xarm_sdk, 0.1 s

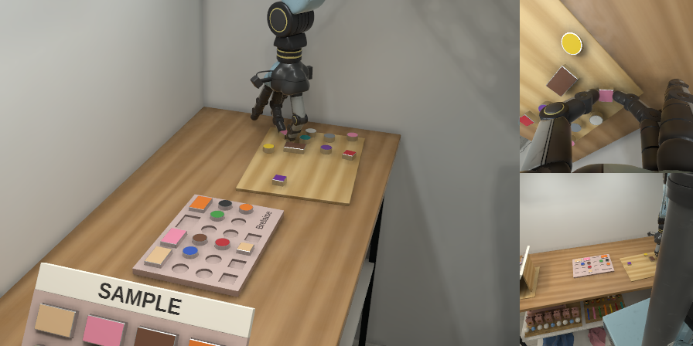R 635 -395 31, -1 0 -100, 56 -83 -1, 22, tips 0 -24 176, 30 109 170, 0 21 178, -30 108 169. Camera 583 1146 694, 7 -89 -46, -100 -9 3
arm.set_servo_cartesian([635.4, -395.4, 31.4, -179.6, 0.4, 34.4])
arm.set_gripper_position(121)
arm.move_thumb(0.0, -24.1, 175.8)
arm.move_index(30.3, 108.9, 169.7)
arm.move_middle(0.0, 20.8, 178.0)
arm.move_ring(-30.3, 108.2, 168.9)

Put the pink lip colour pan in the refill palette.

arm.set_servo_cartesian([635.4, -395.5, 35.2, -179.6, 0.5, 34.4])
arm.set_gripper_position(38)
arm.move_thumb(0.0, -19.5, 174.7)
arm.move_index(30.3, 111.8, 167.2)
arm.move_middle(0.0, 13.4, 175.9)
arm.move_ring(-30.3, 101.2, 172.9)
